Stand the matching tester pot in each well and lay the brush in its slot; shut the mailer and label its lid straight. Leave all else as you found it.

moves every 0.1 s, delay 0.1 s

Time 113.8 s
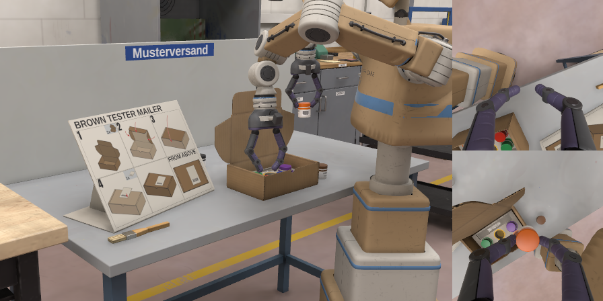C514 R563579687504599514599494514033t500475646i500525646e566482726 L529601594506599484408500462025t500521646i500479646e555508568

R494546471501496504500
R494545473501495504500e485531453
R496541481501496504500
R498536490
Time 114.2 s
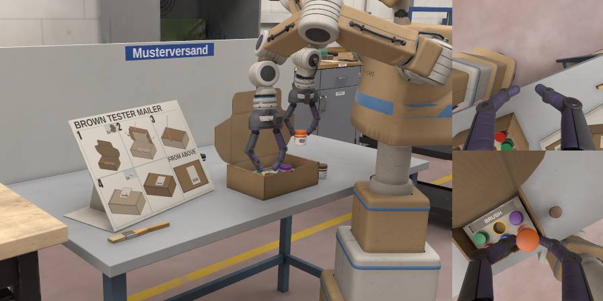C514 R560599675499599517598498520033t500475646i500525646e557494705 L529601594506599484408500462025t500521646i500479646e555507568

R501532496
R502528499
R501515500
R501504501
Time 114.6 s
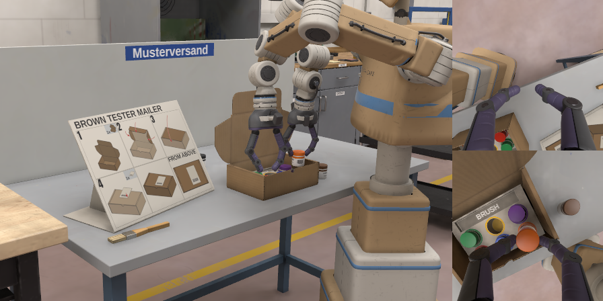C514 R559613672497598517598500521033t500475646i500525646e554505697 L529601594506599484408500462025t500521646i500479646e555507568

hold
hold
R501506500
R501513499
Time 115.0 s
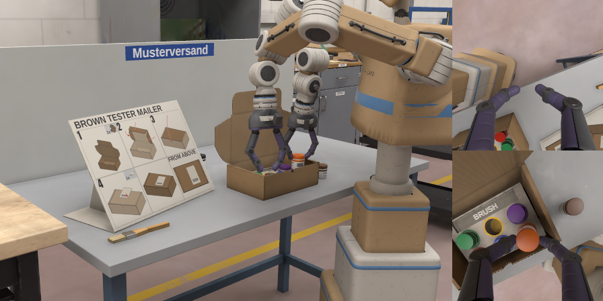C514 R559615672496598517598500521033t500475646i500525646e553506697 L529601594506599484408500462025t500521646i500479646e555507568

R501516500e493521501
R501515500e493523502
R502514500
R501513500t500511497i500483495
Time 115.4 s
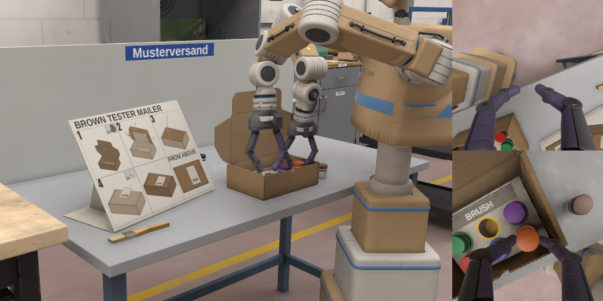C514 R559621672497599517598500521033t500475646i500525646e551514696 L529602594506599484408500462025t500521646i500479646e555508568

R501508501t500504499i500494499e498512500
Rt500499500i500501500e498506503
Rt500497500i500503500
Rt500497500i500503500
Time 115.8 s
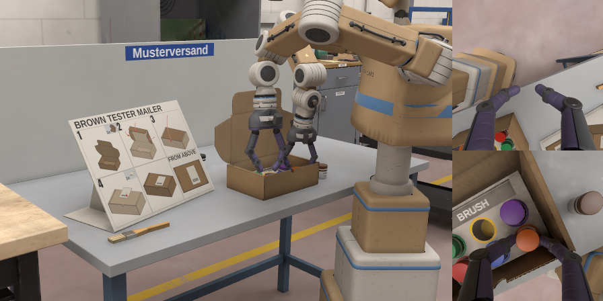C514 R559625672496598517598500521036t500474646i500526647e550519696 L529601594506599484408500462025t500521646i500479646e555508568

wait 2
Rt500499500i500501500
Ri500501500
Rt500499500
Ri500501500
hold
R502496500
